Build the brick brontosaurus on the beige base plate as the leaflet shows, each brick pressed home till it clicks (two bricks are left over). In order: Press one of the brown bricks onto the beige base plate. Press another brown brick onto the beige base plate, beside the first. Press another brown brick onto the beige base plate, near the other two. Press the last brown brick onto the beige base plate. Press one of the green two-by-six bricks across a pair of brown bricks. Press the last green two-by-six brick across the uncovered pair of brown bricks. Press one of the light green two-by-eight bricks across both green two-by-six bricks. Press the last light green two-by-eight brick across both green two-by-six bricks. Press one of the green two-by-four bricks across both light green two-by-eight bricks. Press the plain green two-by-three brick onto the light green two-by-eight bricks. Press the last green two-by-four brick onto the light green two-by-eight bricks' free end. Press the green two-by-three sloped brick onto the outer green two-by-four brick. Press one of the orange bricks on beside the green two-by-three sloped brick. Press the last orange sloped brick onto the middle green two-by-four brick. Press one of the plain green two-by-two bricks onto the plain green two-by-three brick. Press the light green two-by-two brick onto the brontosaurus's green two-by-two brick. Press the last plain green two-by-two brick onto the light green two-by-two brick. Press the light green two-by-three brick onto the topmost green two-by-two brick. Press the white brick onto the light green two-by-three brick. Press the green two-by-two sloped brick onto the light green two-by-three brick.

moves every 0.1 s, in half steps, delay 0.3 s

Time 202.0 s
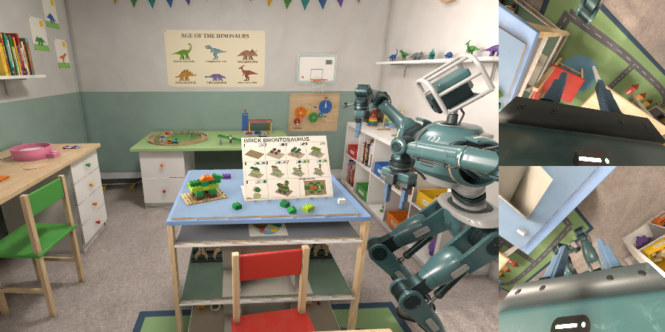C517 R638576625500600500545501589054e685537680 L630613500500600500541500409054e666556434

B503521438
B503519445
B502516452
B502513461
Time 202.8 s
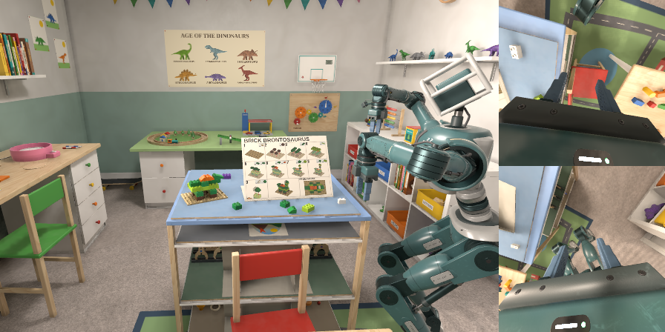C517 R661576632500600500574500567054e725537666 L609613518500600500506500400054e619556443

hold
hold
hold
L462506518500488500500
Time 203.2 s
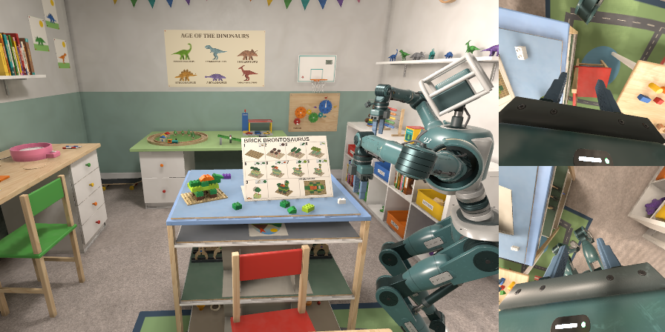C517 R664576632500600500577500564054e729537664 L607613521500600500501500400054e614556446

L423514537500474500500
L396520552500466500500
L386520555500462500500e460486572
L381522557500460500500e459488583
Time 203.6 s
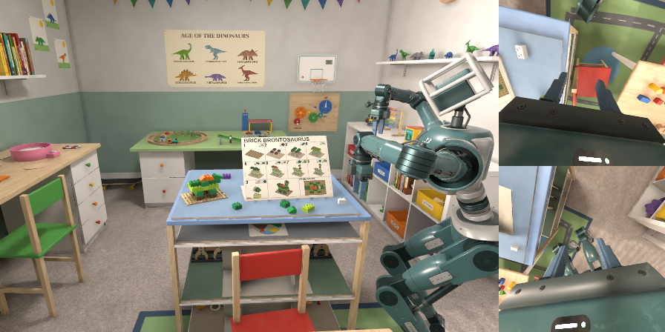C517 R664576632500600500577500564054e729537664 L605613522500600500505500400054e613555447

L380524558499460501500
L380524558500460503500
L381524559500460503500
L384524557500462503500
